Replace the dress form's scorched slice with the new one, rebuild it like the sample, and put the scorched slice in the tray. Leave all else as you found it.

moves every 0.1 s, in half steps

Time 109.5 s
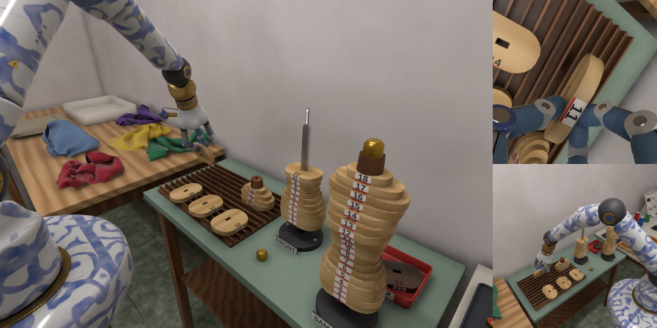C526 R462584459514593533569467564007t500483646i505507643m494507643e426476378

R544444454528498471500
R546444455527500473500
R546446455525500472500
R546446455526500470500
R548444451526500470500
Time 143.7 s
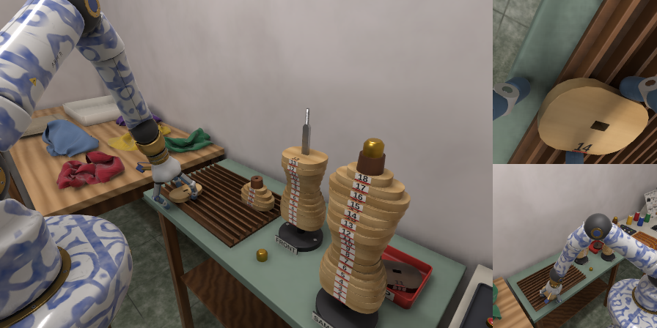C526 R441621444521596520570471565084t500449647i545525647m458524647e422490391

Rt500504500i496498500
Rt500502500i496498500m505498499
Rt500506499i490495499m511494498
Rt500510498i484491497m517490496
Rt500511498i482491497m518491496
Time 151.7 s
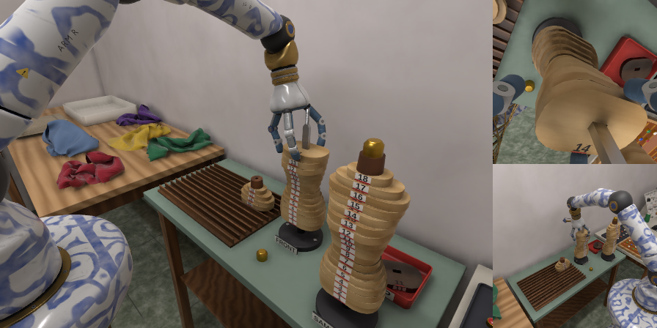C526 R526566403518596479564472429093t500444646i546529646m456530647e456480366

Rm496498500
hold
hold
R471494531499490502500
R442488562500478504500t500499500i501500500m499501500
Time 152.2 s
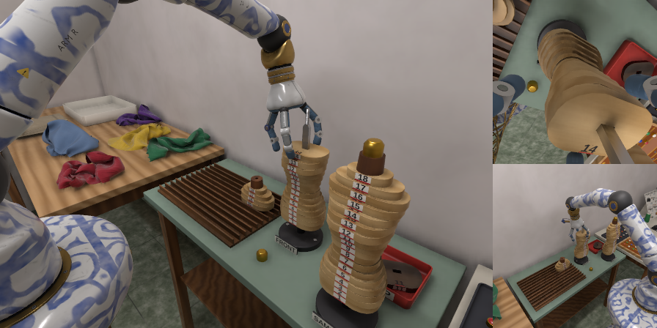C526 R523565407518596480568473432095t500444646i548528647m452528647e455480366

R433492573499470506500
R444502563501466507500
R460512546501464507500m499500500
R471520535501464507500
R479526528501464507500
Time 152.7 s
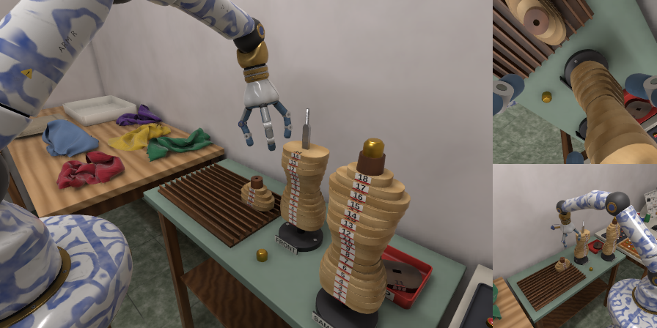C526 R511568421518597486587477456097t500443646i549528647m451528647e451480370

R486530522501464507500
R490532517500462509500
R491534516500462509500
R490532517501464507500
R490532517503464508500
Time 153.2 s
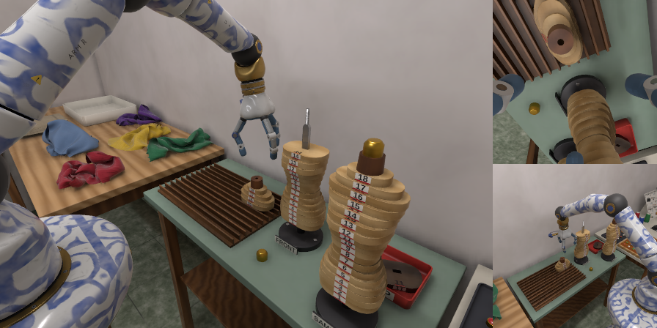C526 R508576426515598492598484488097t500443646i549528647m451528647e454482371

R490532517501464507500
R492532518501464507500
R490532517501464507500
R490532517501464507500
R492532518501464507500
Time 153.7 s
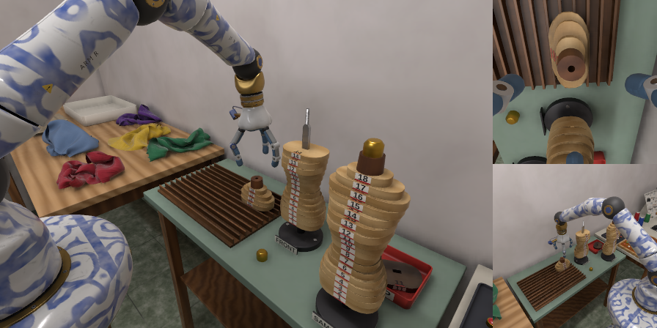C526 R505585431510599496597491521097t500443646i549528647m451528647e458487372

R492532518501464507500e527524499
R490532517501462507500e527526499
R491532516503464508500e521526503
R490534517500464509500e517530505
R491532520501464507500
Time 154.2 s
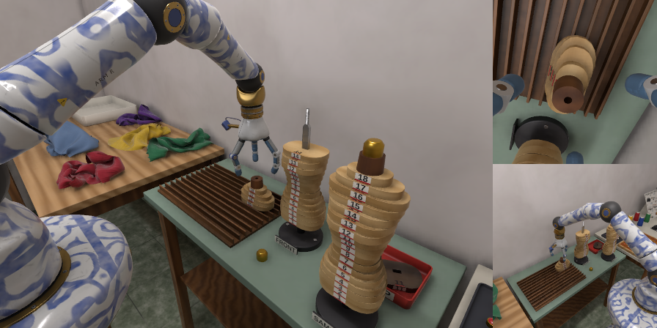C526 R503594436504600499585497552097t500443646i549528647m451528647e464494373

R492532518501464507500
R491530516501466507500
R493520510500478504500
hold
hold
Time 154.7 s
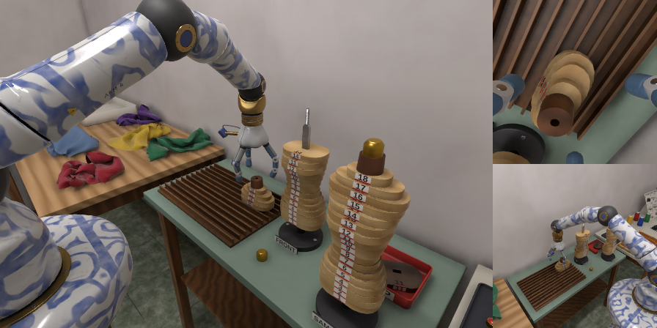C526 R501599439500600500574500568097t500443646i549528647m451528647e467500374

hold
R512528488
R523556477
R523574477
R514574489502498501500
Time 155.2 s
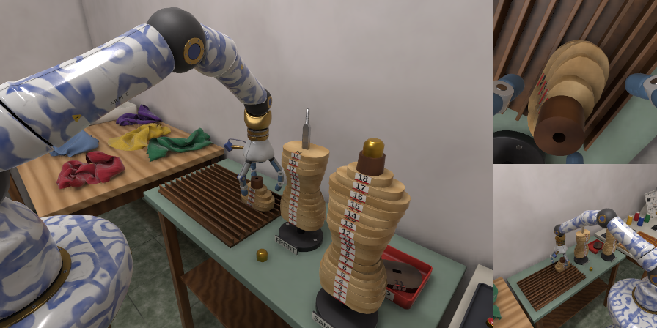C526 R505611435500600500574500568097t500443646i549528647m451528647e470505374

R504560495
R501540498t500503500i498499500m502499500
R500520500t500508500i493496500m507496500
Rt500512500i490494500m510494500
R500502500i490494500m510494500
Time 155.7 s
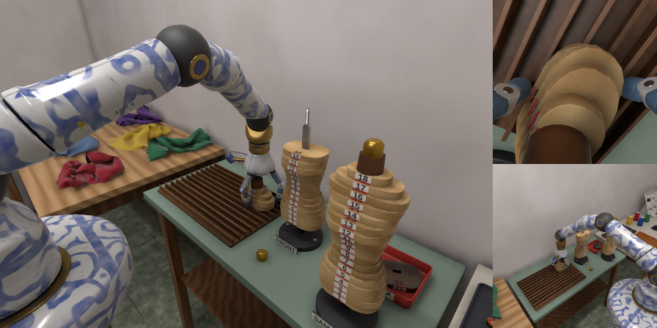C526 R505618435500600501573500568082t500451647i543524647m457525647e471511376

Rt500499500i499500500m501500500
R500502500t500503499i494497499m506497499
R501504498t500509499i488493498m512492498
Rt500514498i484490497m516489497
Ri486490497
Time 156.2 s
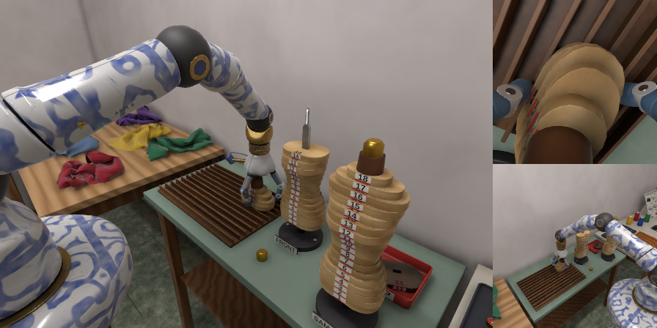C526 R505619435500600501573500568075t500452646i537524646m463524646e471511376

Rt500518497i487488497m514488497
Rm512488497
R500498500t500517497i489487497m511487497
R500484500
R500462500
R501428498t500517498i490486497m511486497
R502402495
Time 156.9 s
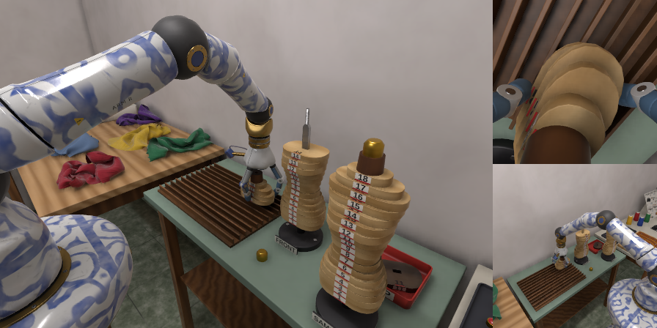C526 R505611435500600501573500568074t500451646i536523646m463523646e470506374

R504390491
R507388488i491487497m509486497
R510390487
R511390485
R512390483e491460472
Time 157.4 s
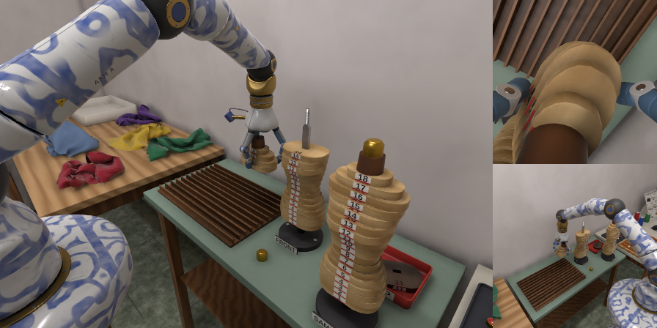C526 R507583432500600501573499568074t500450647i537522646m463522646e466491367

R510390483i492487497m508486497e490464474
R512392483e488470477
R515394480e488474482
R523396473i493487498m507486497e493478482
R530400461e498480479
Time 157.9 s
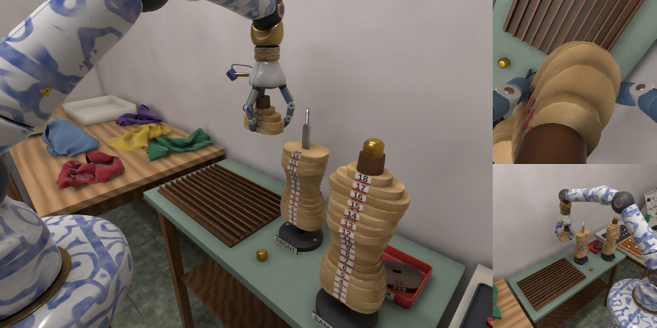C526 R511554427500600501573499568074t500450647i537521646m463521646e464482360

R537410451498502499500e503486477
R543418447
R548428440
R552442437
R551470439
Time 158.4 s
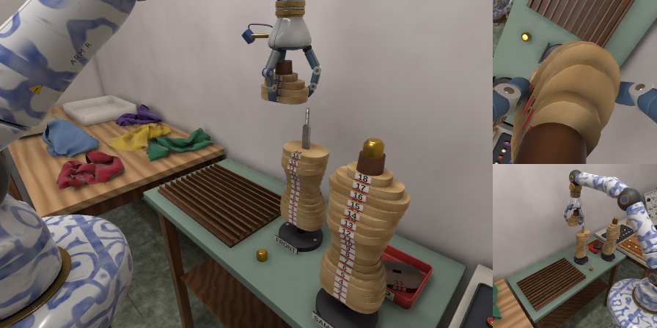C526 R523534412501600500574499567074t500449647i537521646m463521646e465480354

R546494446
R541510452
R532516462500500500500
R519512478
R508504492
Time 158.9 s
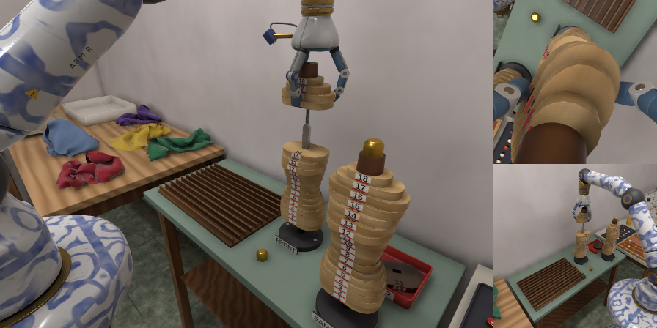C526 R532535401500600500574500567074t500449647i537521646m463521646e469481349

R500500500
hold
R500500500
R501506503
R505514504
